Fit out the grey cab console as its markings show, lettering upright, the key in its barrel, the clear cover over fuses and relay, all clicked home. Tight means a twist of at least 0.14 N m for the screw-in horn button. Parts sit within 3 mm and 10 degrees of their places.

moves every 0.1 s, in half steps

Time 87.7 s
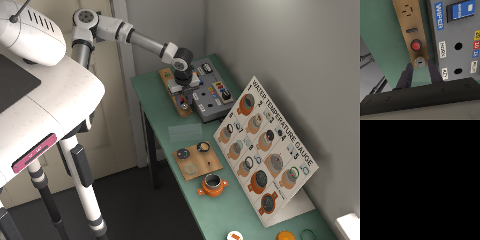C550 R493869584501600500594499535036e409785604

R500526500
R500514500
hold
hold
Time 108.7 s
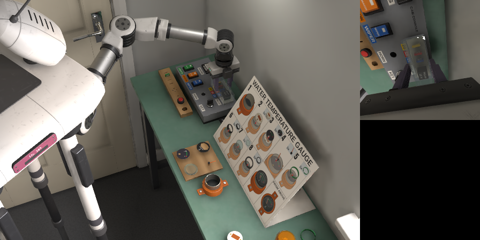C550 R531860597501600499593500536045e441788597

R500514500
R500520500
R500524500
R500528500
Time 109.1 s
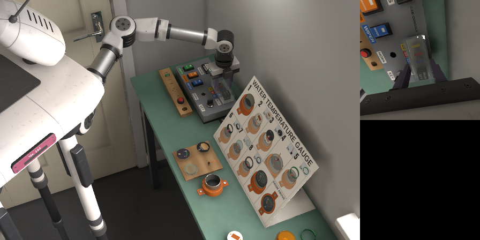C550 R531861597501600500593499536045e441788597

hold
hold
R498514499
R498504499499500502511
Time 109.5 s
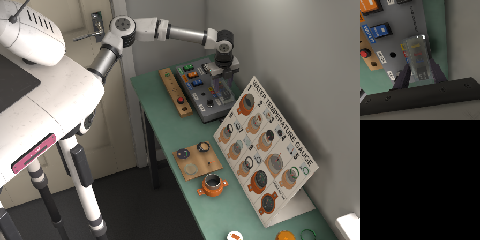C550 R531861597501600500593499536045e441788597

R498500499
hold
hold
R500500500
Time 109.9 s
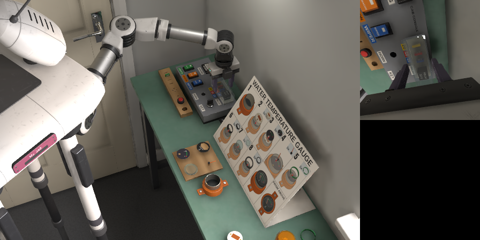C550 R531861596500600500593500536056e441788597

hold
hold
hold
R494478500500506500500
R483460500500514500500
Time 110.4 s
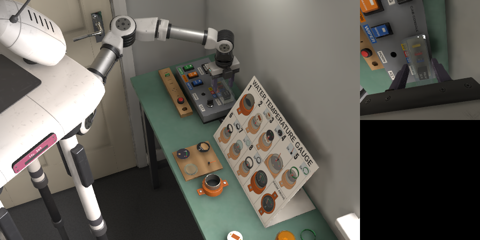C550 R531859596500600499594500535056e441787597

R460464498500524500500
R436484495500532500480
R422500496500536500500
R421510493500538500500
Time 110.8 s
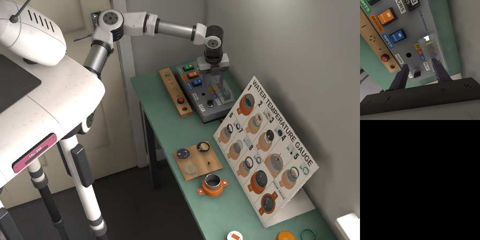C550 R519855596500600500599500514056e429783601

R424520492500538500500
R425526495500538500500
R427530496497538501500
R429530494497538501500
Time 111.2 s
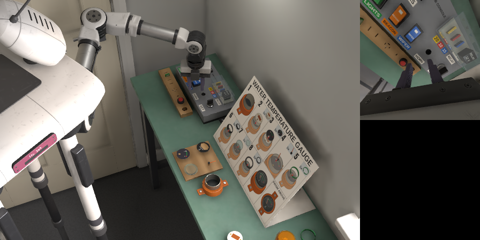C550 R503859595501600500599499486036e414784604

R432532493500536500500
R436530495500532500500
R448524497500526500500
R460518498500520500500e465514502
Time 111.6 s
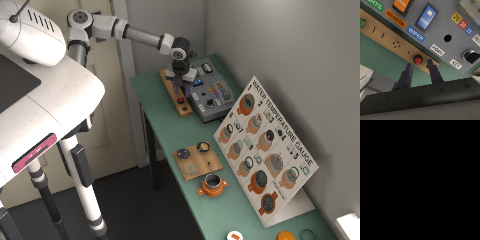C550 R490865594501600500593499464036e402786605

R479510498500512500500
R492504499
hold
hold
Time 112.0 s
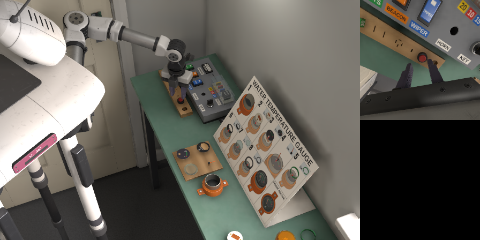C550 R487867593501600500591499459036e399787605

R506506502
R510514502
R513518501
R510516502
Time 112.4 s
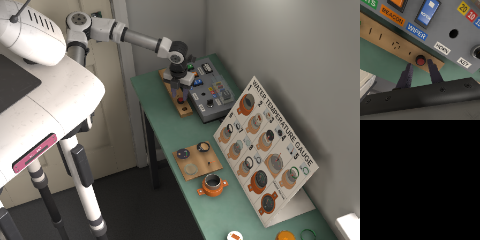C550 R489870594501600500591499459036e401789605

R506516500
R503520499
R500520500
R500518500
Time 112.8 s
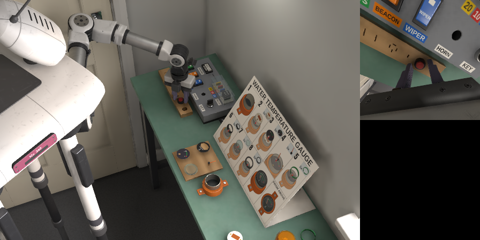C550 R490873594501600500591499459036e403791606

R500510500
hold
hold
R500500500500500500464
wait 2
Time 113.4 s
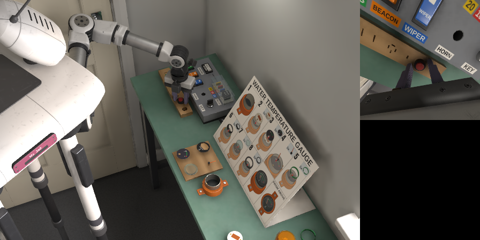C550 R490874594501600500591499459033e403791606

hold
hold
hold
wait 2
R500482500
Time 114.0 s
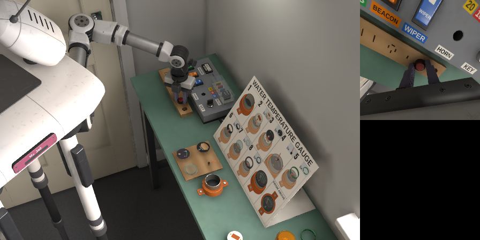C550 R490874594501600500591499459026e403791606

R497466501
R491462501
R485470499
R490482498
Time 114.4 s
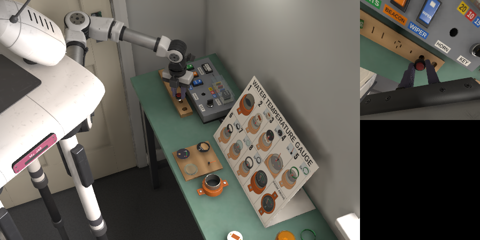C550 R488867594501600500591499459026e400788605

hold
hold
hold
R516484502500502500500
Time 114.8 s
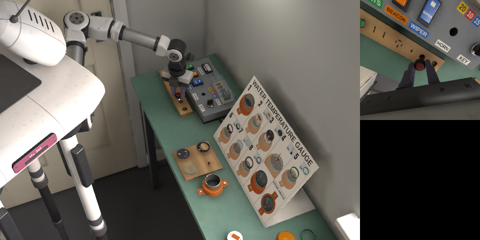C550 R488867594501600500591499459026e400787605

R535466505502504501500
R563462509502506501500
R583472512500508500500
R587486512500508500500
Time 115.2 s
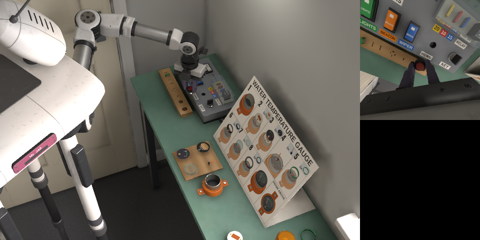C550 R502860596500600500589500454026e410786604

R577498510500506500500
R555512506500504500500
R533522504500504500500
R514518503
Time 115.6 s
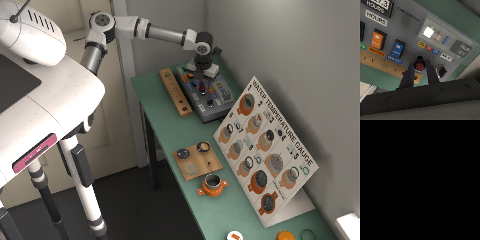C550 R512862597499600500588500452026e423789604

hold
R500502500501500498500
hold
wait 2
R500502500
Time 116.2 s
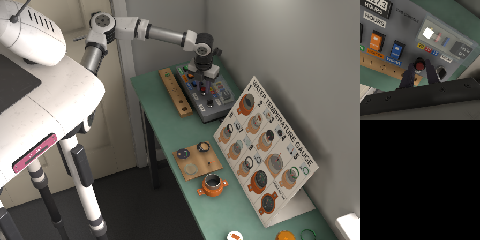C550 R512863597500600500587500451026e423789604

R500506500
R500510500
R500510500
R500510500
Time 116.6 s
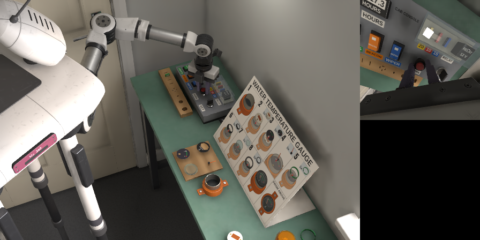C550 R512865597500600500587500451026e423790604

R500512500
R500512500
R500510500
R500506500
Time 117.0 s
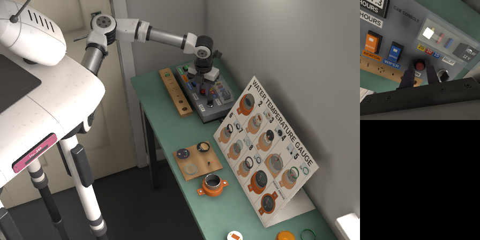C550 R512867597500600500587500451026e423791604

hold
hold
R498506499500522500500
R498506499500550500500
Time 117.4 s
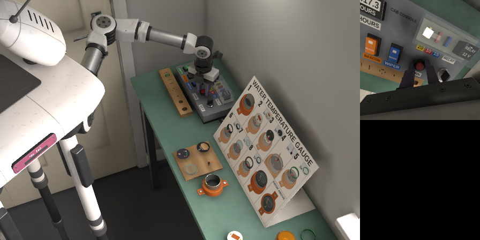C550 R512867597501600500582500443025e423791604

R500506500500578500500
R500506500500596500500
R500506500500604500500
R500506500500606500500
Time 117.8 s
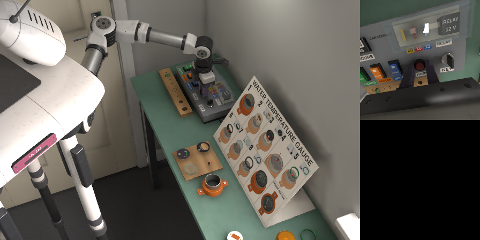C550 R512867597500600500528500404025e423793604

R500506500500606500500
R500506500500608500500
R500506500500608500500
R501506498500608500500
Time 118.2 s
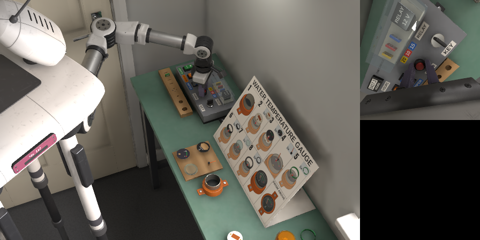C550 R512867597500600500454501411025e423796605

R501504498498608499500
R501504498498608499500
R501504498500606500500
R501504498500606500500
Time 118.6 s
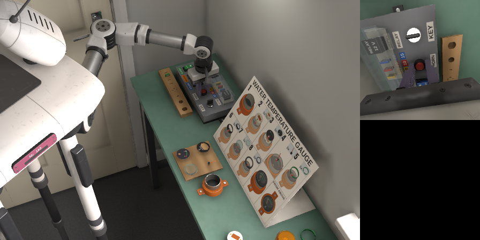C550 R512867597500600500406500467025e422797605

R501504498500608500500
R501504498498608499500
R501504498498608499500
R501504498500608500500
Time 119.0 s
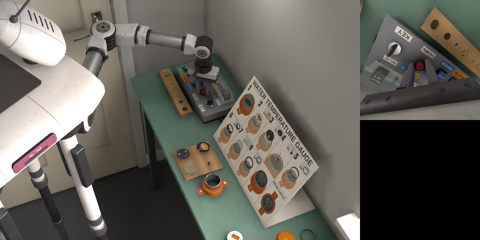C550 R512867597500600500409500542025e422799605

R501504498500608500500
R501504498500604500500
R501504498500588500500
R499504497500568500500
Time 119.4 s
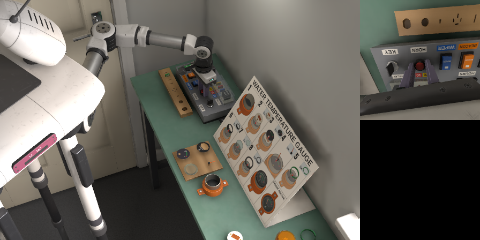C550 R512867597500600500455500589025e422800605

R499504497498538499500
hold
R499504497500504500500
hold
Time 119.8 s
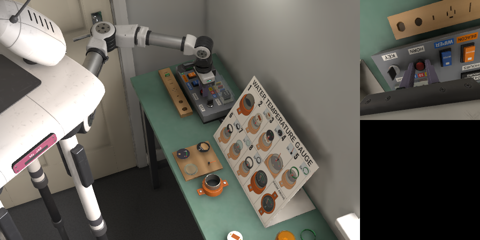C550 R512867597501600501466500594025e422801605

hold
R500500500500500500500
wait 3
R500500500500500500510
R500500500500500500509
hold
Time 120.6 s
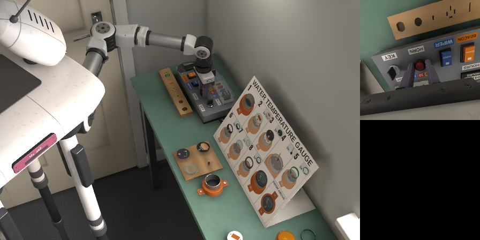C550 R512867597501600501466500594034e422800605

hold
R500500500500498500500
R500502500500480500500
R499504497499458502500
